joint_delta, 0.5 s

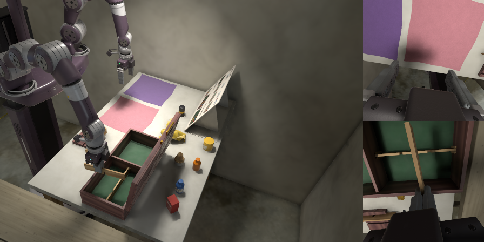R joints 13 55 4 96 1 24 -20, 481 -285 136, 1 0 -100, 11 -99 0, 5. L joints 19 11 33 125 1 10 -20, 302 269 211, 1 0 -100, -1 -100 0, 94. Torso joints 825. Base. Camera 958 -878 1060, -19 73 -66, 93 34 11

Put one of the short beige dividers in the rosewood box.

R511581468378499571553495 L500500500500499500501500
